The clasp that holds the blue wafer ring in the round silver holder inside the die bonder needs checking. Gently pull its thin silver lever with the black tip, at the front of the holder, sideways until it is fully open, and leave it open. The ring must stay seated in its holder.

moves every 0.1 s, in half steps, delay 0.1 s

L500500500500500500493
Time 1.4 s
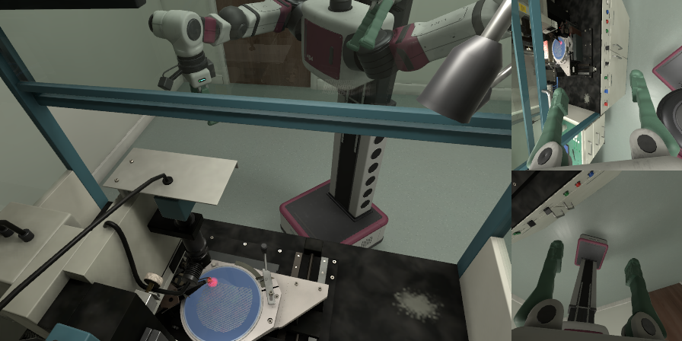C545 R454620424500600500450500587100e473584478 L545581415450578462499543590100e617564407

L486514488501496502500
L467534470502492503486
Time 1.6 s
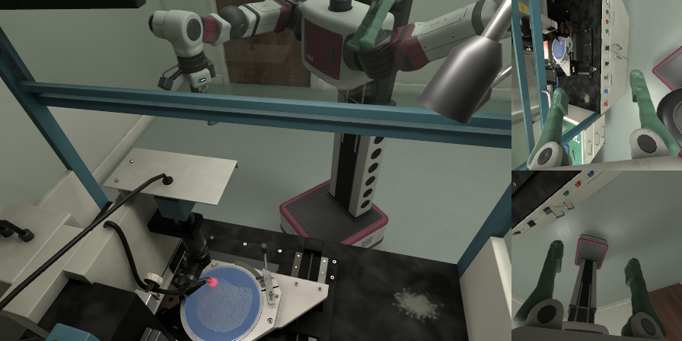C545 R454620424500600500450500587100e473584478 L545581415450578462498543590100e617564407

L450552453504488505500
L441560445502486506478
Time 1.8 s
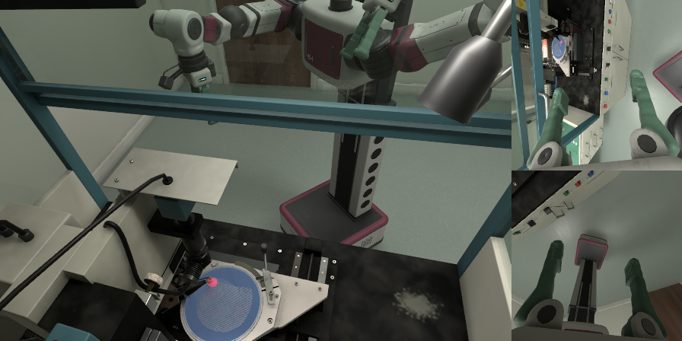C545 R454620424500600500450500587100e473584478 L541586411451578461494542590098e614565402

L439564441503486508500
L443566443505486509484
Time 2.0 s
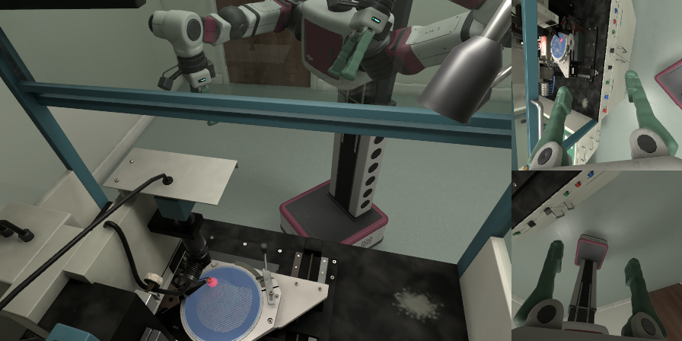C545 R453621423500600500450500587100e473584478 L534593404451577459488541590083e609566396

L445568446504486512500
L447568445504486515493
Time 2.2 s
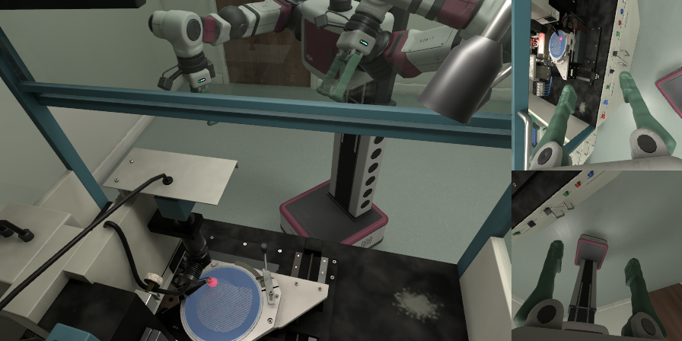C545 R453620424500600500450500587100e473584478 L527601398451576458482538591071e603570390

L448570444504486518500e486522483
L451572441502486519489e490536480
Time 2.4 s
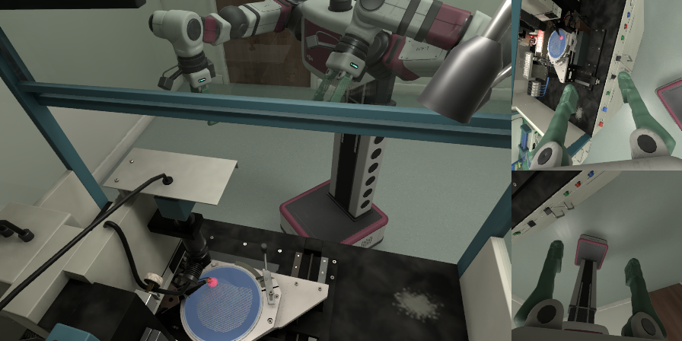C545 R454620423500600500450500587100e473584478 L521609392449574457475535590064e599575385

L457574445500488520500
L457576445499488521489
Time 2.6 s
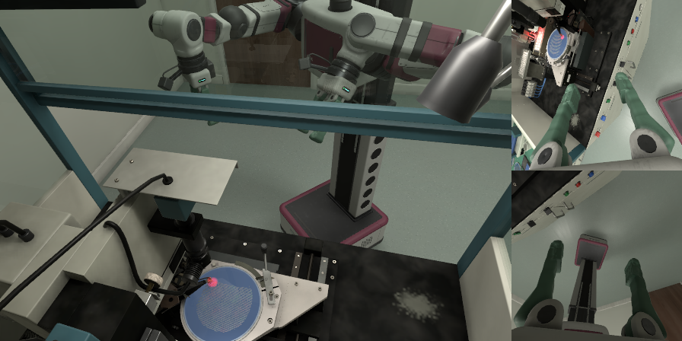C545 R454620424500600500450500587100e473584477 L516617386446571455468533589057e598578383

L461576441499488524500
L463576437498486527490
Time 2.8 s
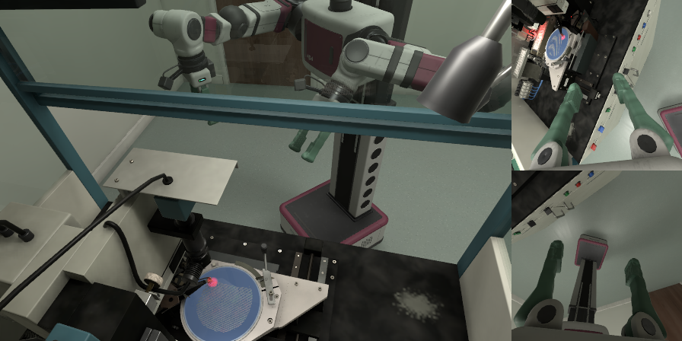C545 R454620424500600500450500587100e473584478 L511626380442567452462530588049e596589379

L467572435499484528500
L470566429503484530500
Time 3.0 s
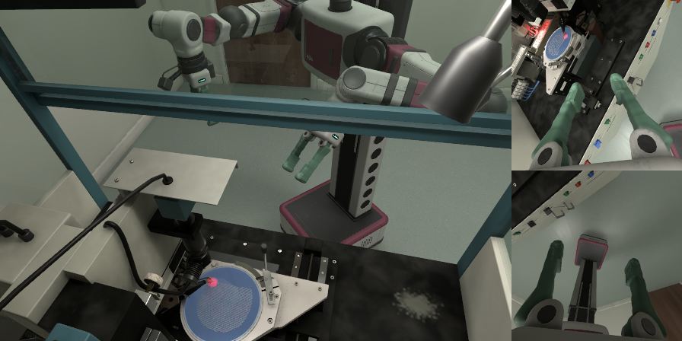C545 R453621423500600500450500587100e473584478 L507634373439560449454525585042e596598378

L477554419509486528500
L483538407516488523500
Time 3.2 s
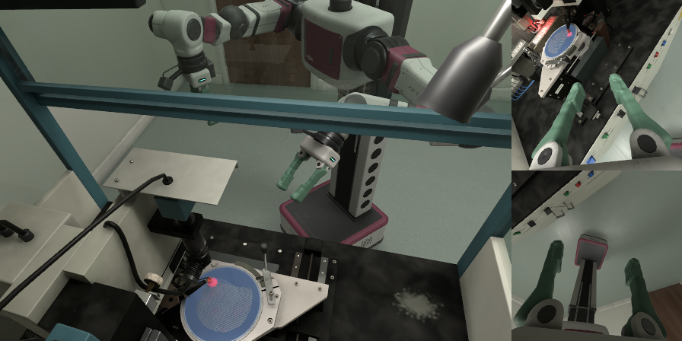C545 R454620424500600500450500587100e473584478 L504641365435555447447517583042e597609378

L488518410516490518500
L493502427516494513500
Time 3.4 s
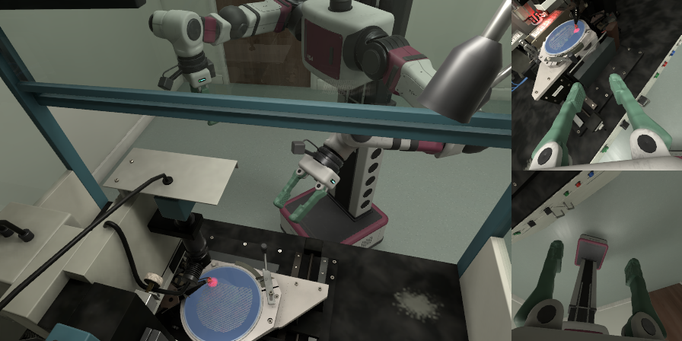C545 R454620424500600500450500587100e473584478 L502645354433553448443508582042e599614380

L497496454511496507500
L500496480
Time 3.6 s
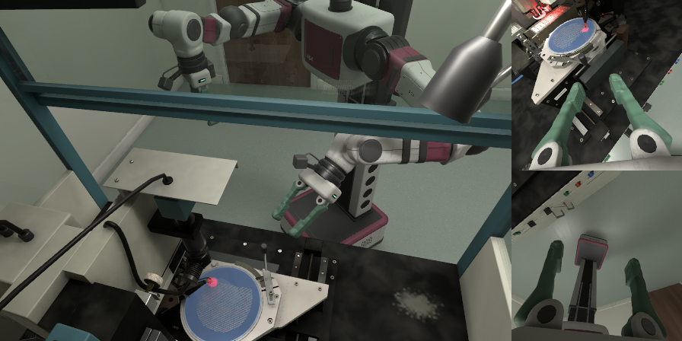C545 R454620423500600500450500587100e473584478 L501645347432553450441501581042e599615380

hold
hold
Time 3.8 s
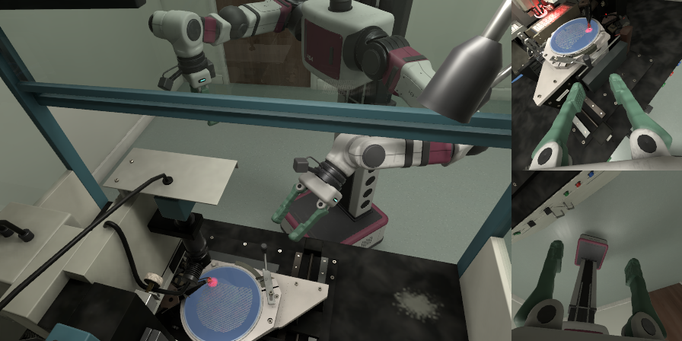C545 R454620423500600500450500587100e473584478 L501644346432553450441500580042e598615380

hold
L494502489505496496500
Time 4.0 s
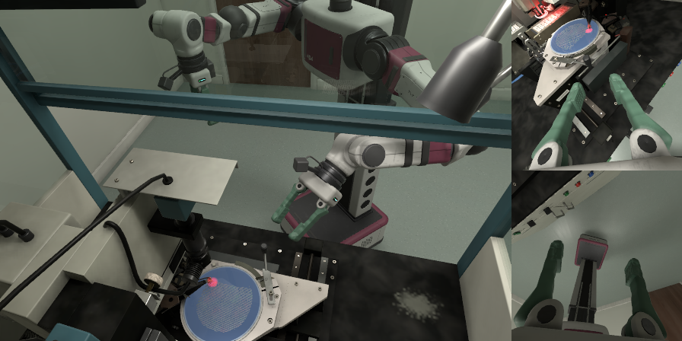C545 R454620424500600500450500587100e473584478 L501644346432553450440500580042e598615380

L486504478510494490500
L470502465510494490500
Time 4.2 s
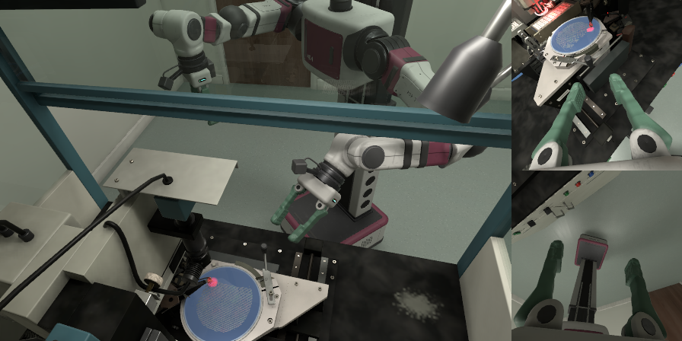C545 R454620424500600500450500587100e473584477 L500645344434556450439499579042e597617379

L460502455507492492494
L460502462503494495500
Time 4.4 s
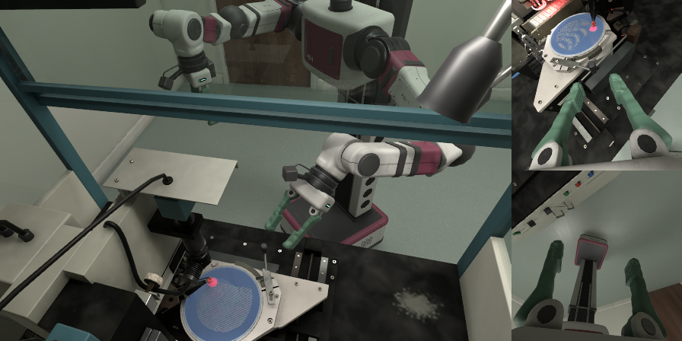C545 R454620424500600500450500587100e473584477 L497645340438560450437499578042e591622378

L469500473500496497485
L479498483499496498500
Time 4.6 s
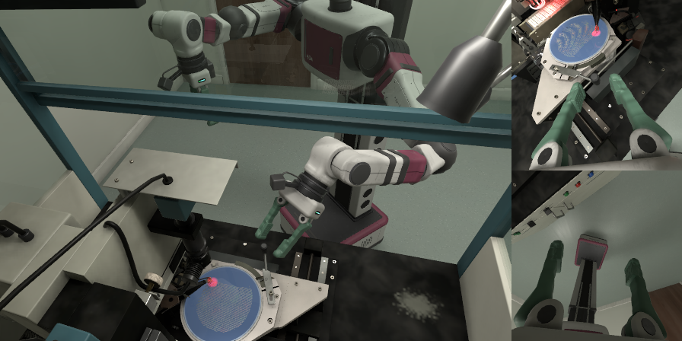C545 R453621423500600500450500587100e473584478 L492645336440562450436499577042e583626378

L487498490499498498470
L491498495
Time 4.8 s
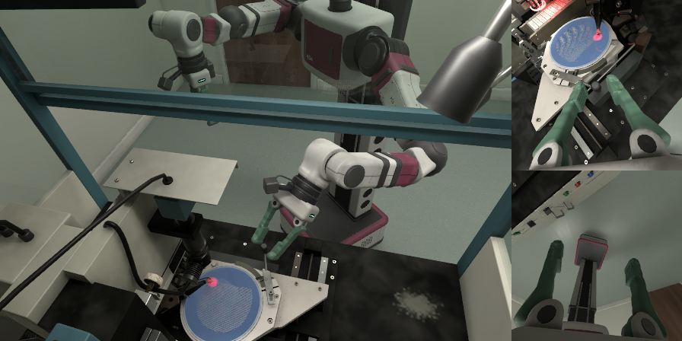C545 R453620424500600500450500587100e473584478 L490645335441563449435500576028e579628378

L493500495500498500500
hold
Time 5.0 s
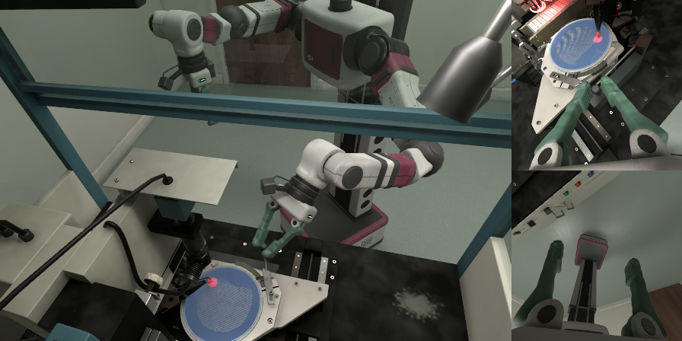C545 R454620424500600500450500587100e473584478 L489645334441563449435500576014e577628378

R498500501
L499500498
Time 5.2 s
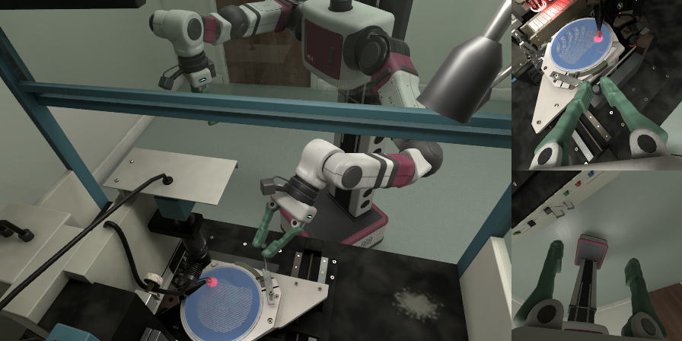C545 R454620424500600500450500586100e473584477 L489645334441563449434500575013e576628378

L499500498500500500496
hold
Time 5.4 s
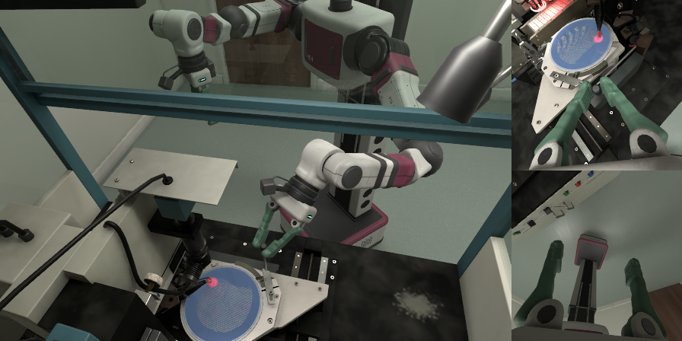C545 R454620424500600500450500587100e473584478 L489645334441563449434500575013e576628378

L502500499
L506500501
L511500501
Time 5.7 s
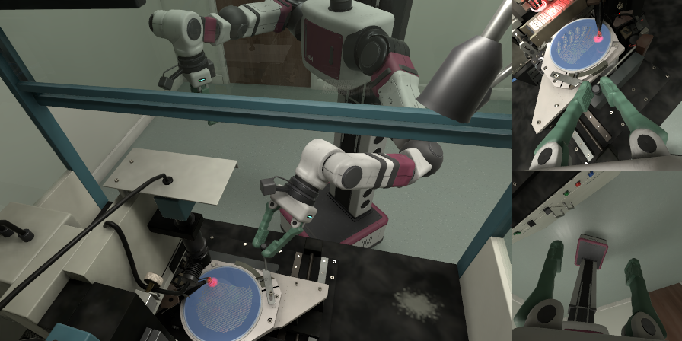C545 R454620424500600500450500587100e473584478 L489645334441563449434500576013e577628378

L518500501
L527500502
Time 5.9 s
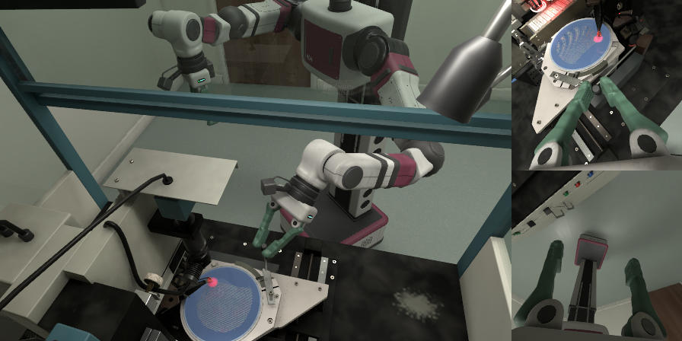C545 R453621424500600500450500587100e473584478 L490645334441562449435500576013e578628378

L533500500
L533500497
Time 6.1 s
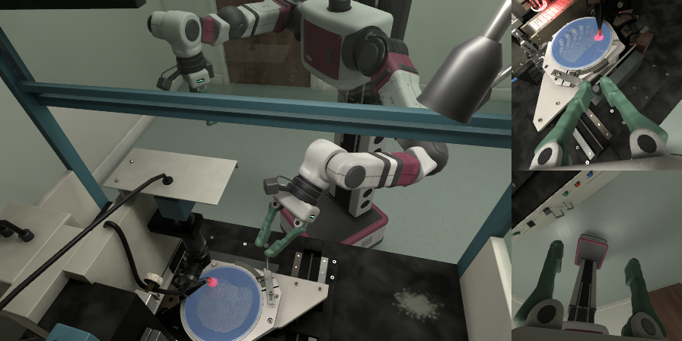C545 R453621424500600500450500587100e473584478 L491645334441562449435500576013e580627378

L531500494
L527500492
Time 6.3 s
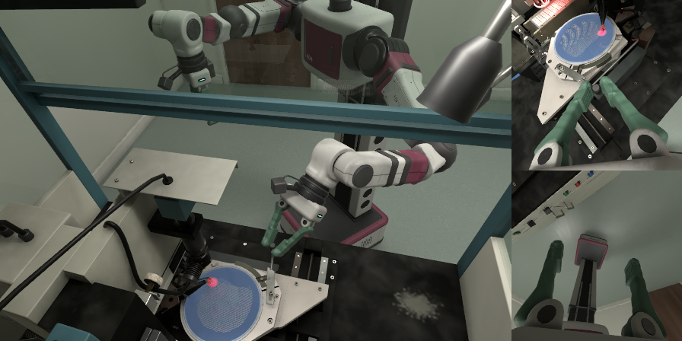C545 R454620424500600500450500586100e473584478 L495645334441563449435500576013e584625378

L521500491
L518500491
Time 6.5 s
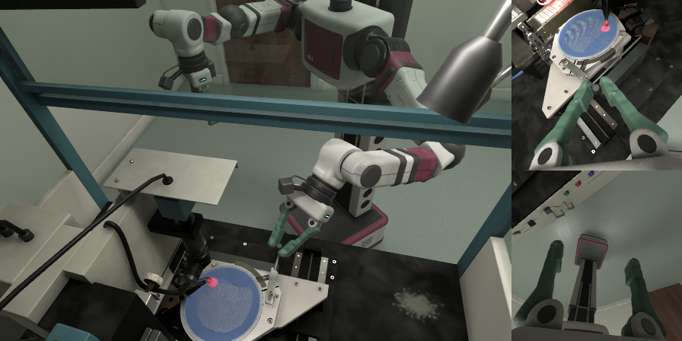C545 R454620424500600500450500586100e473584477 L498645334441563449435500576013e587623378

L517500489
L513500490
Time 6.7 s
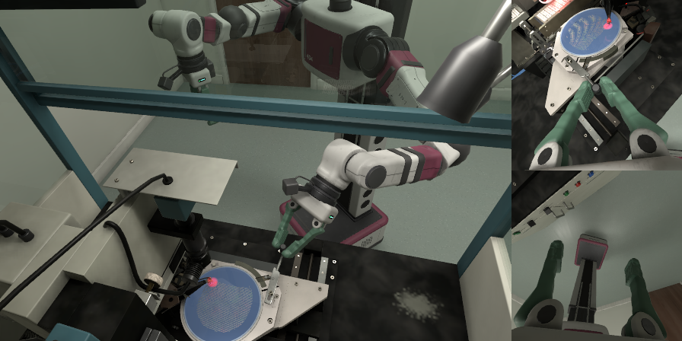C545 R453620424500600500450500587100e473584478 L500645333441563449435500576013e589621378

L510500490
hold
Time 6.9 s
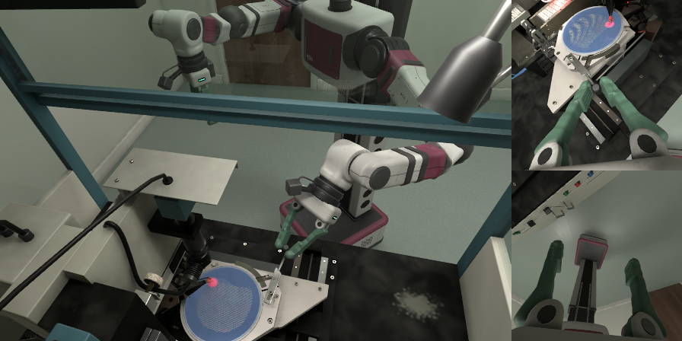C545 R453620424500600500450500587100e473584478 L501645333441563449435500576013e590621378

hold
hold
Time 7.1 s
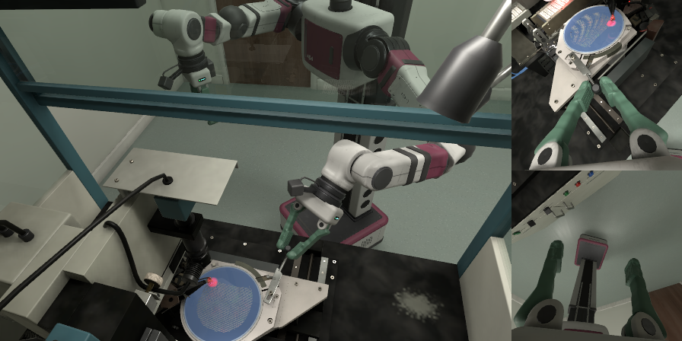C545 R454620424500600500450500587100e473584478 L502645332441563449435500576013e590620378

L501500494500498500517
hold
hold
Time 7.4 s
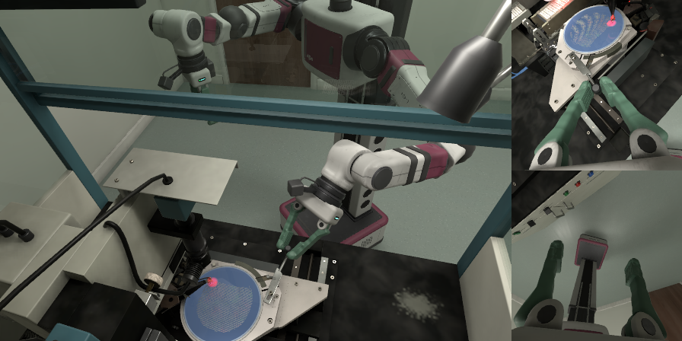C545 R454620424500600500450500587100e473584478 L502645332441563449435500576013e590620378

hold
L500500500500500500500
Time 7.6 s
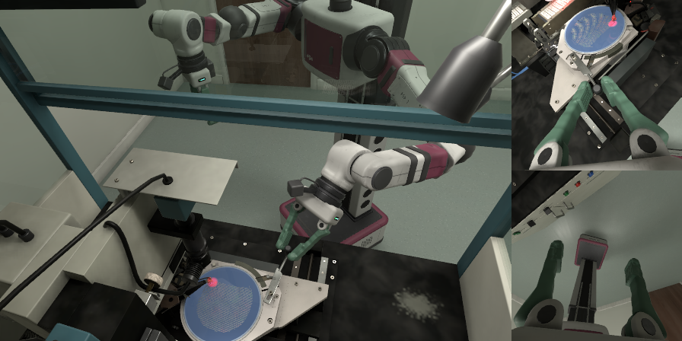C545 R453620424500600500450500587100e473584478 L502645332441563449434500575020e590620378

hold
L505498509500500500516
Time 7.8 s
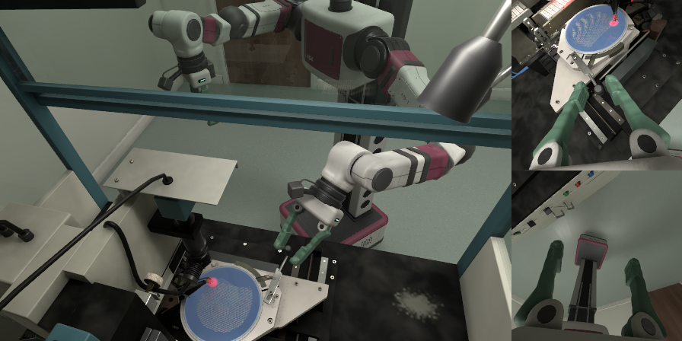C545 R454620423500600500450500587100e473584478 L502645331441563449434500575030e590620378

L513498520500500503500
L522500534500502503531
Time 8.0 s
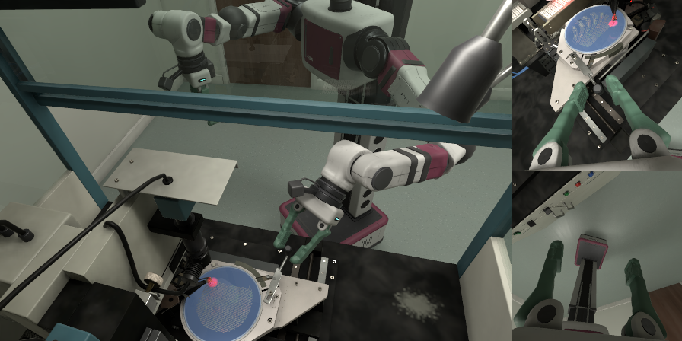C545 R453620424500600500450500587100e473584478 L502645332441563449434500575034e591620378

L525504554500504503500
L520508574501502502535
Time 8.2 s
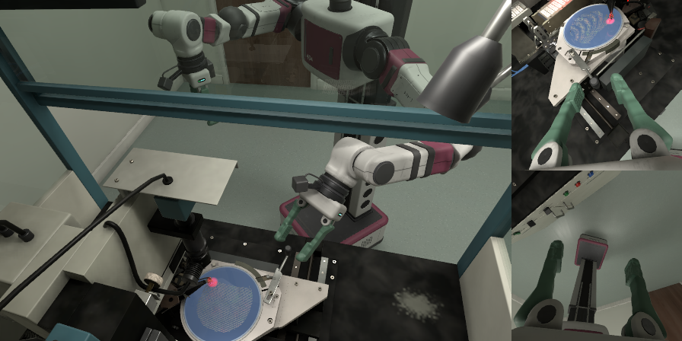C545 R453621424500600500450500587100e473584478 L504645336440562449435499576050e595616379

L507510586502498496500
L497508581502498493532
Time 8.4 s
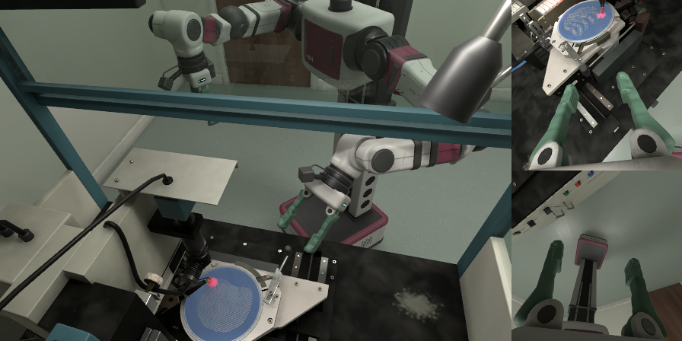C545 R454620424500600500450500587100e473584478 L507646343439561450435499576068e599611380

L492506565500498497500
L495504542
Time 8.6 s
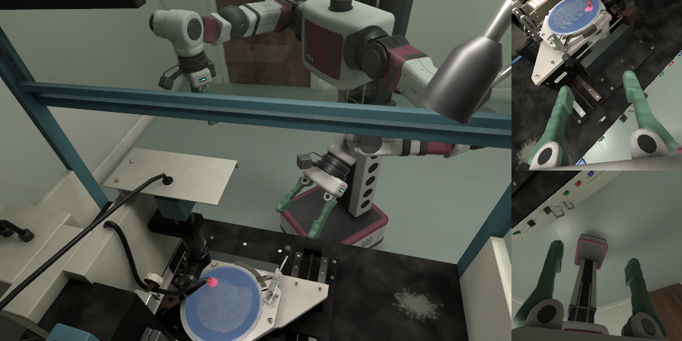C545 R454620424500600500450500587100e473584478 L507647353441563449435500576086e599612379

L499500518
hold
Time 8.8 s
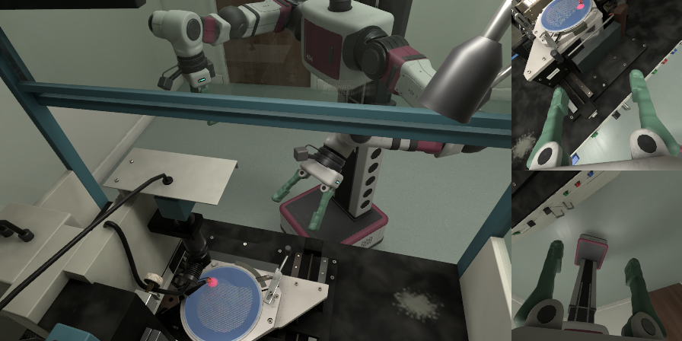C545 R453621424500600500450500587100e473584478 L506647358442563449434500575100e598614379

hold
hold
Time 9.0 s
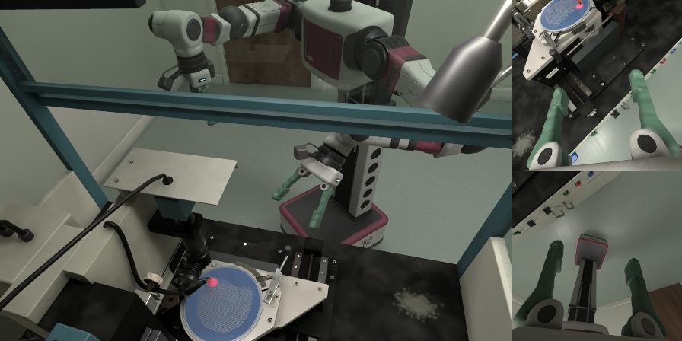C545 R454620424500600500450500587100e473584478 L506647358442563449434500575100e598614379

hold
L500500500
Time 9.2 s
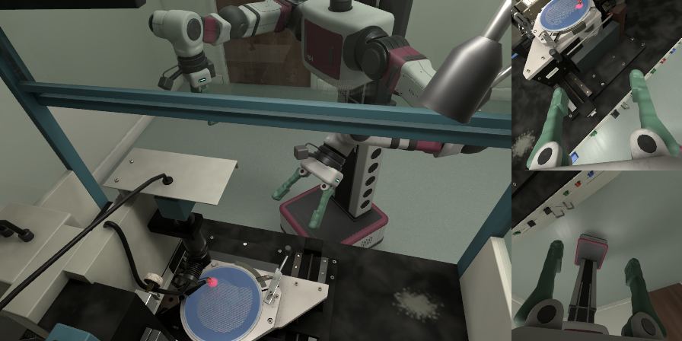C545 R454620424500600500450500587100e473584478 L506647358442563449434500575100e598614379

hold
hold
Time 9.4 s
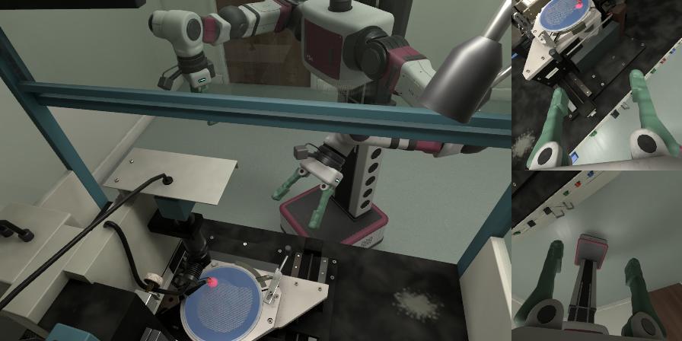C545 R453620424500600500450500587100e473584478 L506647358442563449434500575100e598614379

hold
hold
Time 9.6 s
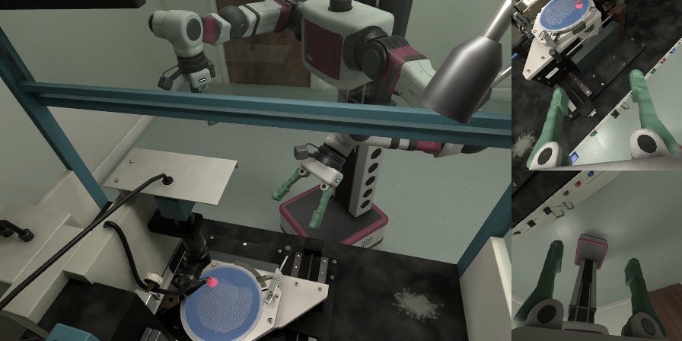C545 R454620424500600500450500587100e473584478 L506647358442563449434500575100e598614379

hold
hold
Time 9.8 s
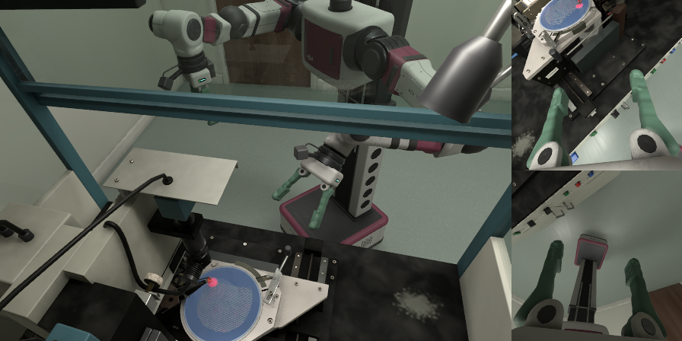C545 R454620424500600500450500587100e473584478 L506647358442563449434500575100e598614379

done
